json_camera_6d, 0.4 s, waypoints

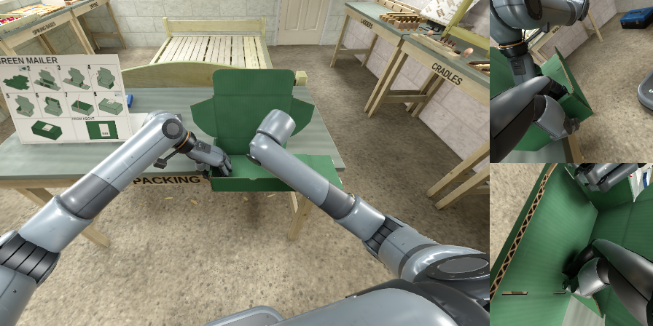R 101 -12 688, 58 33 75, -77 -8 63, 0, tips 17 35 124, 24 51 124, 6 48 121, -13 47 118. L -93 46 627, 3 66 75, -100 3 1, 18, tips 16 -33 122, 25 -67 123, 6 -68 123, -15 -68 120. Base. Head -15 48. Camera 1304, 0 -67 -74
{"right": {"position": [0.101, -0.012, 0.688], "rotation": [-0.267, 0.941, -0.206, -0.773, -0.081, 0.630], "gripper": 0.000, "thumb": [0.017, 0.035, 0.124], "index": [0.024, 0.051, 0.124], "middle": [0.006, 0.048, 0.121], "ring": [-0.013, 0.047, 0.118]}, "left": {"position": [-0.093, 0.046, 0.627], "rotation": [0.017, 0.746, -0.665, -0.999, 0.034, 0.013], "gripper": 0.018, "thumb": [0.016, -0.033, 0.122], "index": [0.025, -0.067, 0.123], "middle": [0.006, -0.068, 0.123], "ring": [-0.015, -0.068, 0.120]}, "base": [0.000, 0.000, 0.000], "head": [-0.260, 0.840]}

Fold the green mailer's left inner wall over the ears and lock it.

{"right": {"position": [0.106, 0.003, 0.701], "rotation": [-0.258, 0.935, -0.245, -0.754, -0.036, 0.656], "gripper": 0.000, "thumb": [0.021, 0.067, 0.110], "index": [0.023, 0.036, 0.117], "middle": [0.006, 0.047, 0.121], "ring": [-0.013, 0.049, 0.119]}, "left": {"position": [-0.096, 0.049, 0.633], "rotation": [0.018, 0.743, -0.669, -0.945, 0.231, 0.231], "gripper": 0.000, "thumb": [0.020, -0.056, 0.113], "index": [0.024, -0.056, 0.120], "middle": [0.006, -0.063, 0.122], "ring": [-0.015, -0.066, 0.120]}, "base": [0.000, 0.000, 0.000], "head": [-0.259, 0.840]}
